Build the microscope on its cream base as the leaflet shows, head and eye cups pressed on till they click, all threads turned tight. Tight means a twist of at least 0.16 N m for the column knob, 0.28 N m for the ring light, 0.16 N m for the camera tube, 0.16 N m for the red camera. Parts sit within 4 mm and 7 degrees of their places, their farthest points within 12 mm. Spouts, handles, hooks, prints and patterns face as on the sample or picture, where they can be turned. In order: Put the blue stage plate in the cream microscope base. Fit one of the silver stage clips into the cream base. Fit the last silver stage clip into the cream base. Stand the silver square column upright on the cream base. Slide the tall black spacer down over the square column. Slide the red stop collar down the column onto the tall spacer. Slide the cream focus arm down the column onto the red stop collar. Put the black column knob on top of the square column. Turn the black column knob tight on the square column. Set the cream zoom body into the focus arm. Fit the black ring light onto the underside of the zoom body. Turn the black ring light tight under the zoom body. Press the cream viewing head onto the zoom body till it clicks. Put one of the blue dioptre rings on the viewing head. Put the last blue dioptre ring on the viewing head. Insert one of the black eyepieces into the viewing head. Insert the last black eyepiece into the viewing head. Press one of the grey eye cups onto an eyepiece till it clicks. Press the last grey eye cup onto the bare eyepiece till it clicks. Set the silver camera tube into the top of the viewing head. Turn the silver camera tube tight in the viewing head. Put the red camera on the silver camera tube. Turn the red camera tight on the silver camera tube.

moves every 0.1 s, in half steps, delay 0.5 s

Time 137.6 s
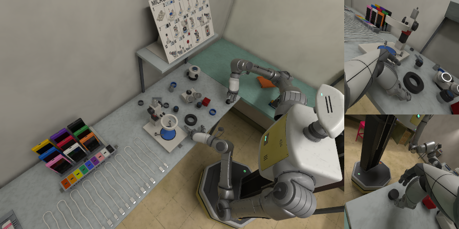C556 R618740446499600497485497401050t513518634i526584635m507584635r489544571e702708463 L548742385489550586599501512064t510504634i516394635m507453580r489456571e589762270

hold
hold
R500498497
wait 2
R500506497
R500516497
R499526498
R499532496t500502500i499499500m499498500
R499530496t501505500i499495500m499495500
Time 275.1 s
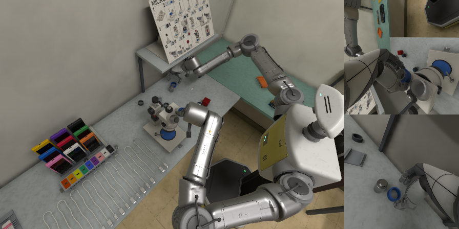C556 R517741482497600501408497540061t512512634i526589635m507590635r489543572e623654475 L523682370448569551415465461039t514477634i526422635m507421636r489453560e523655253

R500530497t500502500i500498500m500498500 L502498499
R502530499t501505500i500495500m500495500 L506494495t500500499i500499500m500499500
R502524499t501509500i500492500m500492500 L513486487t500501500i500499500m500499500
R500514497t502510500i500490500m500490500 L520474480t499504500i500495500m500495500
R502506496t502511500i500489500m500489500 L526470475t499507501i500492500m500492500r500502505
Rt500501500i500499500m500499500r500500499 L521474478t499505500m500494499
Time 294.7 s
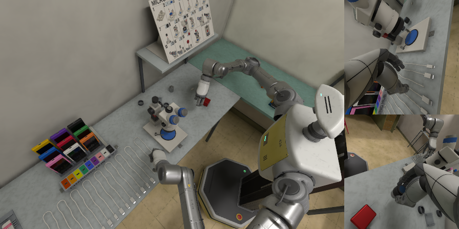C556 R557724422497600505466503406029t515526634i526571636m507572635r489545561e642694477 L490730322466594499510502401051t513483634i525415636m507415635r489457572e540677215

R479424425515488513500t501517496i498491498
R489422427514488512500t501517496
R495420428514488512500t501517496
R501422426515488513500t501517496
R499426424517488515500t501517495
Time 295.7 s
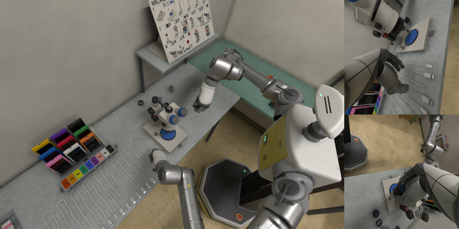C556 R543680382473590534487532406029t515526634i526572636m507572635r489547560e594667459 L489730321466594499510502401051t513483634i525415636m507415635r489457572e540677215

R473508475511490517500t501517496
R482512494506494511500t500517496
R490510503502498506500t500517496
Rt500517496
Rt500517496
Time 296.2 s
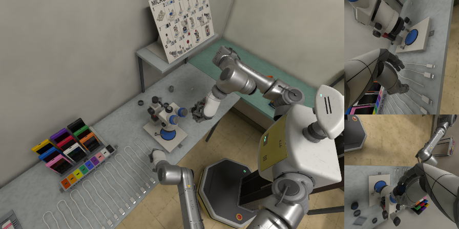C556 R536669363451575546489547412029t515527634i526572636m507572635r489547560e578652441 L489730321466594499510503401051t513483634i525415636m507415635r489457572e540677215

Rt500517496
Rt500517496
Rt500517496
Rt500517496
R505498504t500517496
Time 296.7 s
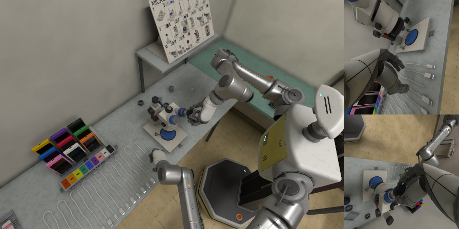C556 R531671362445569547489549414029t515526634i526572636m507572635r489547560e576653438 L489730321466594499510503401051t513483634i525415636m507415635r489457572e540677215

R505498504t500517496
Rt500517496
Rt500517496
Rt500517496
Rt500517496
R504498502t500517496
Rt500517496
Rt500517496
Rt500517496
Rt500517496
Rt500517496
Rt500517496
R502500503t500517496
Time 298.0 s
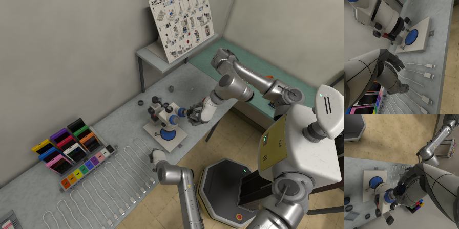C556 R532671362445569547489549414029t515526634i526572636m507572635r489547560e576654438 L489730321466594499510503401051t513483634i525415636m507415635r489457572e540677215

R501500504t500517496
R499502506502500499500t500517496
R496504505502502499500t500517496
R496506505t500517496
R498506507t500517496
R498504507t500517496i499491497
R499502506t499517496
R501502504t499517496
R501502504t499517496
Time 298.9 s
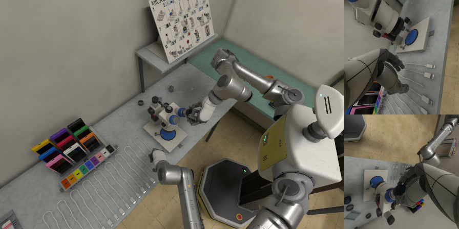C556 R530672363446569548489550414029t515526634i526572636m507572635r489547560e576654439 L489730321466594499510503401051t513483634i525415636m507415635r489457572e540677215

Rt499517496
Rt499517496
Rt499517496
Rt499517496
Rt499517496
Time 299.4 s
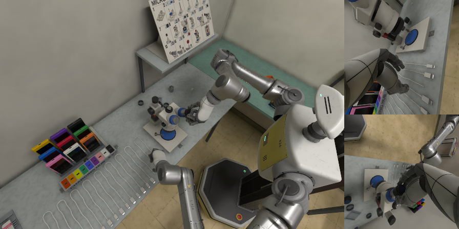C556 R529674364446569548489550414029t515526634i526572635m507572635r489547560e577655439 L489730321466594499510503401051t513483634i525415636m507415635r489457572e540677215

R501500502t499517496
R501502504t499517496
R498506507t499517496
R495508509t499517496
R495510509t499517496
R496508508t499517496
R498504507t499517496
R501502504t499517496
Rt499517496
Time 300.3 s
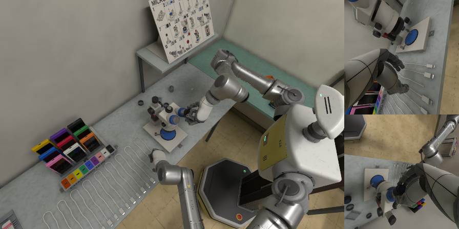C556 R529675365446569548489550414029t515526634i526572635m507572635r489547560e577656440 L489730321466594499510503401051t513483634i525415636m507415635r489457572e540677215

R500500503t499517496
R500500503t499517496
Rt499517496
Rt499517496
Rt499517496
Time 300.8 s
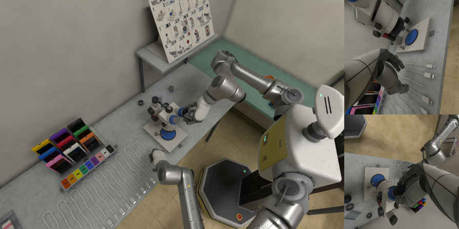C556 R527677366446569548489550414029t515527634i526572635m507572635r489547560e577658441 L489730321466594499510503401051t513483634i525415636m507415635r489457572e540677215

Rt499516496i499492498
Rt500508499i499496500m500497499 L506500508500496497500
R502500503t500499500i499500500m500500501 L515506519499492496500
Ri500501500m500501500 L527514535499484493500
R502500503 L538520549499478488500
R504496499t500499500i500501500m500501500 L544522557499472483500
R511488494i500502500m500502500 L544520557499468483500
R519478488499500498500t499495500i500506500m500506500r500499501e494494492 L545518551499468483500
R527470486499502498500t500498500r500498505 L543514545502468483500
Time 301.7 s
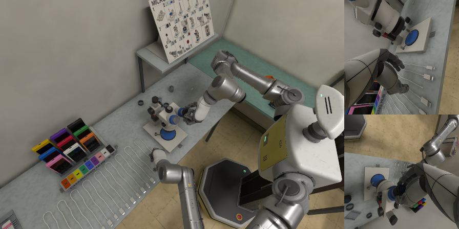C556 R527677366446569548488550414030t515526634i526572636m507572635r489547560e577658441 L490731322467594498512503401051t513483634i525415636m507415635r489457572e539678217

R532466495495506496500t500498500i500503500m500503500 L542508538504468482500
R533464513491510495500t499496500i499504500m500504500r500499506e518474519 L543506532504468482500
R532466538487516490500t499493500i499506500m500506500r500499505e538462542 L547502532505468484500e490522536
R531470559482522486500t499495500r500499505e551470556 L557500534506468485500
R528478572479524483500 L566498540509468488500
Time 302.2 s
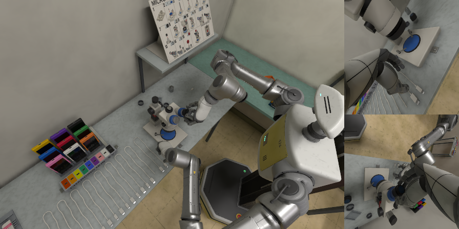C556 R528675365446570547489550414037t514523634i526576636m507576636r489547560e577657440 L502737336484598491538498408051t513483634i525415636m507415635r489457572e533690230

R524486580479526483500r500499502 L575498548510468490500
R520492584481528485500i500501500 L574498559509470493500
R519498586480528488500 L569500573510472497500
R519502589480528488500 L560500583512474499500
R519502592480528488500 L549496592512474499500
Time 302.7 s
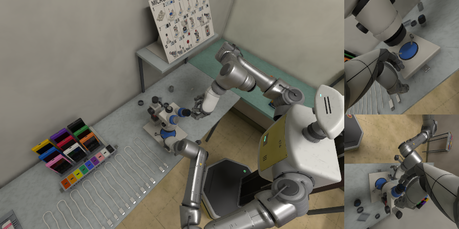C556 R537667371457578546482542411052t513516634i525584636m507585636r489544569e584649447 L515739346502600493564493423051t513483634i525415636m507415635r489457572e530698241

R519500589481528489500 L531494595513474497500e506526609
R520496588480528490500 L516492599514476499500e508516605
R522492587479528493500 L498488598514476499500e512510597
R524492586479528493500 L483484595514476499500e514502590
R524494586478528494500 L467482591514476499500e514496580
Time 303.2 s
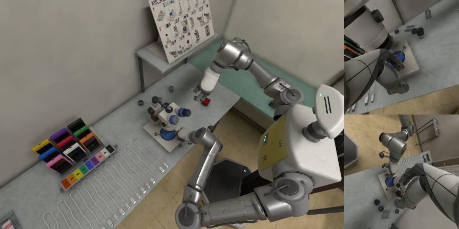C556 R543666394479590537464528411054t513516634i525586636m507585636r489543571e601652463 L533739363508599506582496443051t513483634i525415636m507415635r489457572e530711262

R522496584479528496500e570522524 L456480587516476501500e511490573
R523498581479526496500 L447476579516476501500e509484564
R519500576480524498500 L442476568516480501500
R515500562486520498500 L449478552513484500500
R512500541490514497500 L463484534510488500500
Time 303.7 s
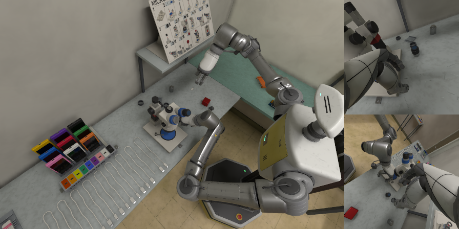C556 R549666418494598521443515419054t513516634i525586636m507585636r489543571e623656475 L536737391508598519593500464051t513483634i525415636m507415635r489457572e533716290

R506498521494508499500 L477490516
hold
hold
hold
hold
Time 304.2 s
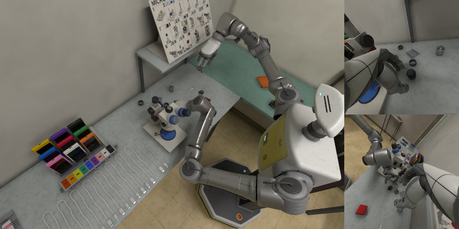C556 R554666439500600503426502433054t513516634i525586636m507585636r489543571e642659480 L523732412504595532599502483051t513483634i525415636m507415635r489456572e536712307

hold
hold
R502498496
R501498492 L501498494
L499498493
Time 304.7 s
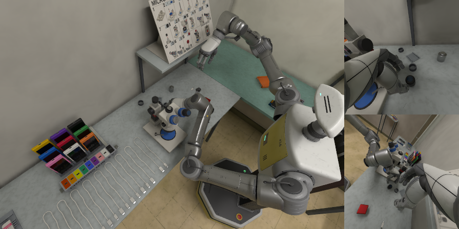C556 R555666442500600500424500435054t513516634i525586636m507585636r489543571e644659480 L520731415503594534599502486051t513483634i525415636m507415635r489456572e536711309

hold
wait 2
L501504502
L501512504501498502500
L502524506
L502532509
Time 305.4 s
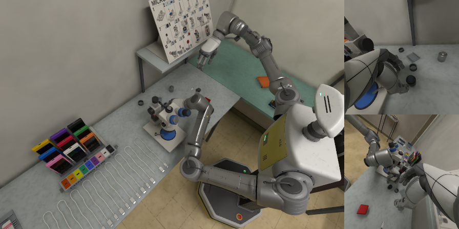C556 R555666441500600500424501435054t513516634i525586636m507585636r489543571e644659480 L519731414503594534599502486051t513483634i525415636m507415635r489456572e536711308

L501536512e508508507
L503536510t500498500i500502500m500501500
L502528509t501495500i500506500m500505500
L502522506t501492500i500509500m500508500
L501514502t502490500i500510500m500510500
L502506499t502490500i500511500m500511500
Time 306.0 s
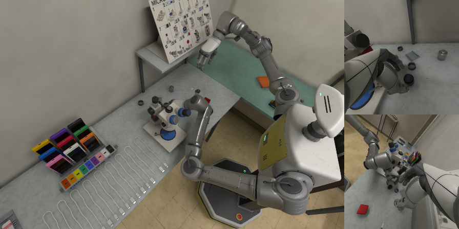C556 R555666441500600500424500435054t513516634i525586636m507585636r489543571e644659480 L519736416502594534599503487051t513483634i525415636m507415635r489456572e538714309

L502500499t501491500i500506500m500504500
Lt500501500i500503499m499500500
Lt500494498i499505498m500502499r500500499
R500498497 Lt501488497i499508498m500506498r500500497
Lt502482495i499510497m500508497
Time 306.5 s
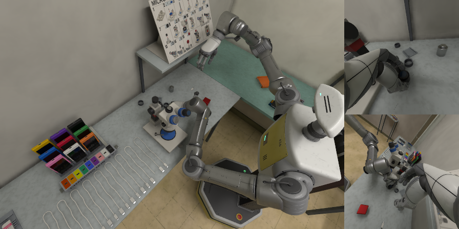C556 R555666441500600500424500435054t513516634i525586636m507585636r489543571e644659480 L520743419502594534599503487039t514477634i525423636m507421635r489456572e540716310

Lt501483496r500500497
Lt501483496i498511498r500500497
L500492497t501483496i498510498r500500497
L500484497t502483496r500500497
L499470496498502501500t502482495r500500497
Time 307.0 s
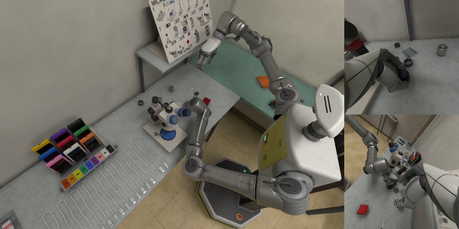C556 R555666441500600500424500435054t513516634i525586636m507585636r489543571e644659480 L520744419502594534599503487030t515473634i526427636m507427635r489456571e540716311

L498462491496504501500t502482495m500507498r500499497
L495464481488510501500t502483495r500499497
L492474473482516504500t502483496
L490484467477520506500t502483496r500499498e475460487
L492490463474524505500t502483496
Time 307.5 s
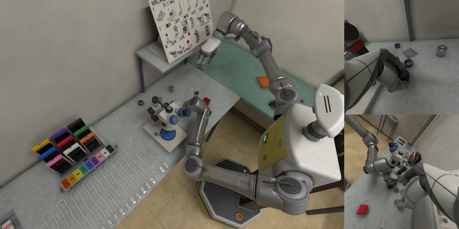C556 R555666441500600500424500435054t513516634i525586636m507585636r489543571e644659480 L520742419502594534599503486029t515473634i526427636m507428635r489456565e540715311

L497486467474526505500t502483496r499499499
L505482471475528507500t502483496r499499499
L512474473478528507500t502483496
L520466477481530508500t502483496
L528456478482532506500t502482496
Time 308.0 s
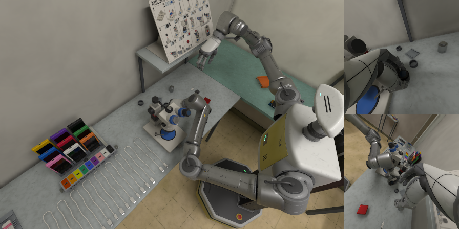C556 R555666441500600500424500435054t513516634i525586636m507585636r489543571e644659480 L517735413502598519596503473029t515473634i526427636m507428635r489455561e535708309

L535446480484534505500t502482496
L544434478488534504500t502483496e482450494
L551426478492536503500t502483495
L553418474497536500500t502483495
L554414468499536496500t502483495
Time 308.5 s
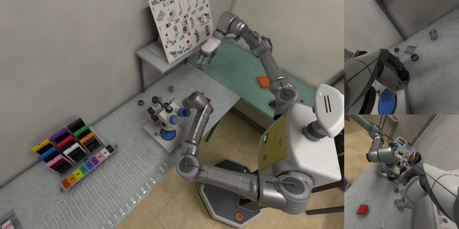C556 R555666441500600500424500435054t513516634i525586636m507585636r489543571e644659480 L520729405497600498585501448029t515473634i526427636m507428635r488454560e530699305

L551414458501536494500t502483496
L547416450502538493500t502483496
L539418439504538492500t502483496
L530422428505536491500t502483496
L520430418507536492500t502483496
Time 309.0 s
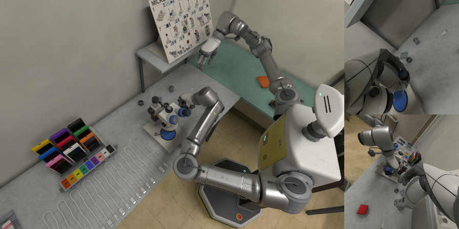C556 R555666441500600500424500435054t513516634i525586636m507585636r489543571e644659480 L532711399492599492563499423029t515473634i526427636m507428635r488454560e525687302

L510436411508536494500t502483496
L497444406509536495500t502483496
L488450403509534498500t502483496
L479456405512532503500
L470462409515532506500
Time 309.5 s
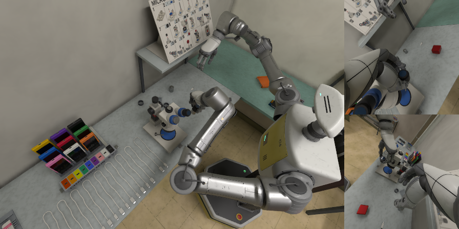C556 R555666441500600500424500435054t513516634i525586636m507585636r489543571e644660480 L543690384495600498533499406029t515473634i526427636m507428635r488454560e521678289

L464470419517530509500
L459474431520526512500
L455478449522522516500
L456482466525520519500
L461484485526516520500
